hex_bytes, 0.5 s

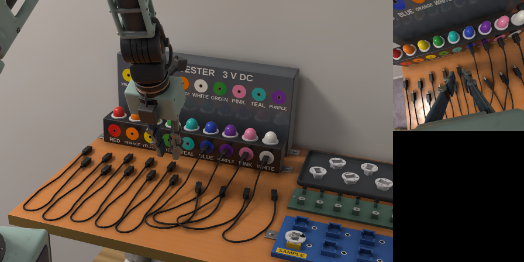R -44 550 1099, 14 91 40, 95 0 -33, 22. Camera 610, 1 42 91, 100 -2 0

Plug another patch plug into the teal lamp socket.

7C37FB986800800800D71
